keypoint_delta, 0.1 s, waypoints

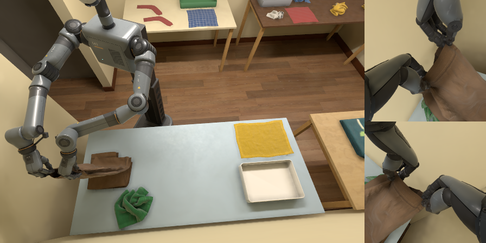R -669 891 197, 9 99 -8, 26 -10 -96, 0, tips 16 46 120, 24 54 124, 6 54 124, -13 50 121. L -553 912 190, 9 99 -7, 35 4 94, 1, tips 14 -35 124, 24 -51 125, 6 -54 127, -13 -48 121. Base. Camera 1329, 0 88 47, 100 0 0

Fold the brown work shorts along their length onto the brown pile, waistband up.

R499498493499501500499501500t505522489i498483492m500494497r500501500 L498499493499500496502501504t507464483i498522489m500514493r500500500 B500500500
